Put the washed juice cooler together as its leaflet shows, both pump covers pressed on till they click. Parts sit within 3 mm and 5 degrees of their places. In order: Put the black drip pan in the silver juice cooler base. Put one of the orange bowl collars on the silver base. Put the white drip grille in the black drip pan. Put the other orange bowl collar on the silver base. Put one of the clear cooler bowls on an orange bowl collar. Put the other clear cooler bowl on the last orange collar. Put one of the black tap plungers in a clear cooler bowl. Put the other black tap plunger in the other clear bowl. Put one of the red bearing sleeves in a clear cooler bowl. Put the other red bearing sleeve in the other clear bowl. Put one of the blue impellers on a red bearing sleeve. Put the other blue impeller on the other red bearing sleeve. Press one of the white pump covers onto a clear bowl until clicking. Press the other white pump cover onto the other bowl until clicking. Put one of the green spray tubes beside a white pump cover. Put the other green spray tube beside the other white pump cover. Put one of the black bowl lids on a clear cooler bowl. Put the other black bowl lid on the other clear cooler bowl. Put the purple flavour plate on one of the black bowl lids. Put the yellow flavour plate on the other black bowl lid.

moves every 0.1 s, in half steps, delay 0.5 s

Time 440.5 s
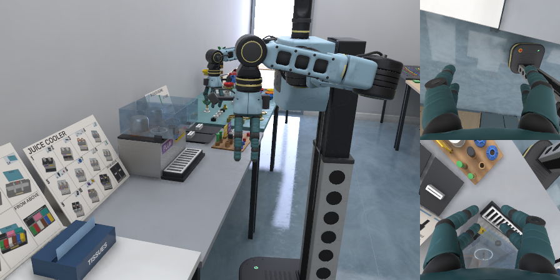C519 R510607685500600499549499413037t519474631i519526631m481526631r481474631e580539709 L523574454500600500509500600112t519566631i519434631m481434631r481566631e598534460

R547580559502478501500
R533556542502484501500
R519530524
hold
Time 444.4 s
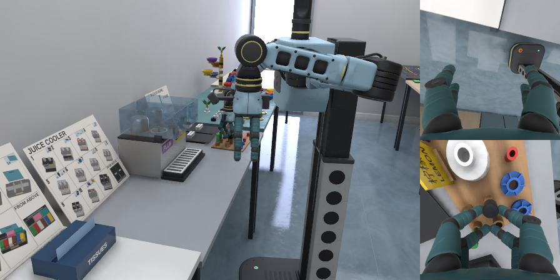C519 R530653710500600500575500434020t519483631i519519631m481507627r481493627e583544709 L523574454500600500509500600112t519566631i519434631m481434631r481566631e597535460

Ri500491497m500503501r500497501
R502490501i500489496m500501500r500499500
R502472501t500507498
R499442497500502500500t500508498i500487496m500498499r500502499
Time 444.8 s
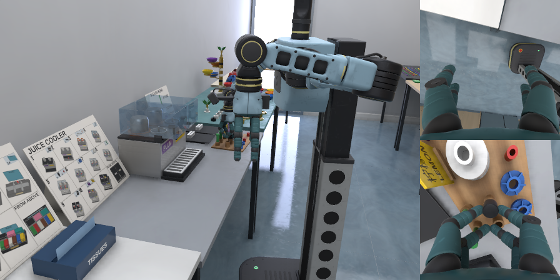C519 R529653710500600500575500434021t519483631i519519631m481507628r481493628e583544709 L523574454500600500509500600112t519566631i519434631m481434631r481566631e597535460

R494408493500504500500i500486496m500497499r500503499
R481384480500512500500t500509497i500486495m500497499r500503499
R460374462500524500500t500508497
R442372444500536500500t500507497i500488496m500501500r500499500
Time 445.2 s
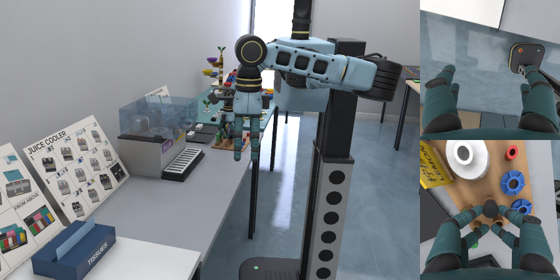C519 R529653710500600500575500434021t519483631i519519631m481509628r481491628e583544709 L523574454500600500509500600112t519566631i519434631m481434631r481566631e597535460

R430374437498542499500t500506498i500489497m500502501r500498501
R427374435498544499500i500490497
R427374433498544499500t500508498i500488496m500499500r500501500
R427374433498544499500i500487495
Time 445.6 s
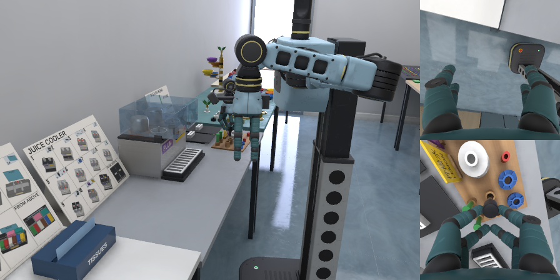C519 R528639709500600500573501432021t519483631i519519631m481507628r481493628e590539708 L523574454500600500509500600112t519566631i519434631m481434631r481566631e597535460

R426374432498544499500
R425374430498544499500t500507498i500488496m500501500r500499500
R423376429500546500500t500506498i500490497m500502500r500498500e400492491 Le499500502
R420384425500548500500i500491498m500503501r500497501e389484483 Le499500502
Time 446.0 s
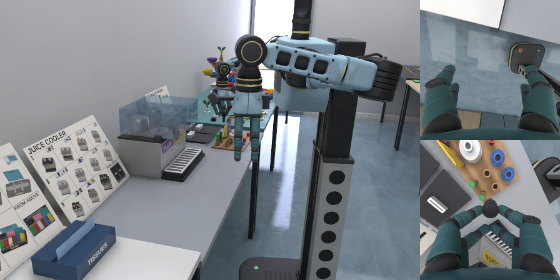C519 R517617699499600501555501417021t519483631i519519631m481509628r481492628e589538709 L523574454500600500509500600112t519566631i519434631m481434631r481566631e597535460

R414394420500552500500t500505499i500492498
R404418411500556500500t500506498i500490497m500500501r500500501
R393450402500564500500i500489496m500499500r500501500
R403504409499558502500
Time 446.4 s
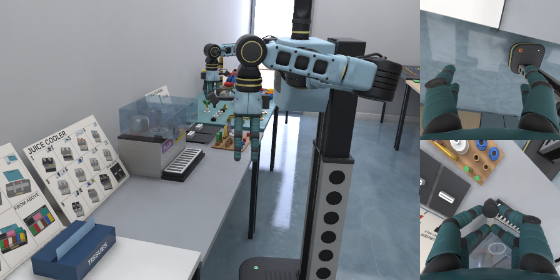C519 R504595687500600500532500405021t519483631i519519631m481508628r481492628e578540709 L523574454500600500509500600112t519566631i519434631m481434631r481566631e597535460

R428566431499544502500i500490497m500501500r500499500
R459612459499526502500t500505498i500491497
R483634483
R495624496
